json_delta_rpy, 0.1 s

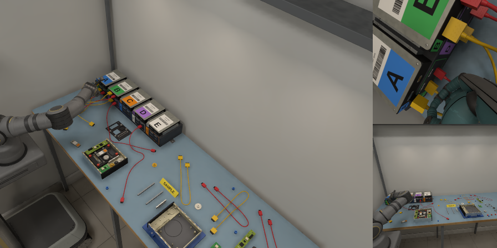R 614 182 82, 36 92 -12, 22 -21 -95, 0, tips 14 34 91, 16 44 92, 6 38 53. Base. Camera -26 -1078 1203, 54 45 -72, 71 -70 10

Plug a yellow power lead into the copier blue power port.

{"arm": {"position": {"x": 1.1, "y": -1.0, "z": 0.4}, "thumb": {"thumb_x": -0.1, "thumb_y": -1.0, "thumb_z": 1.0}}}
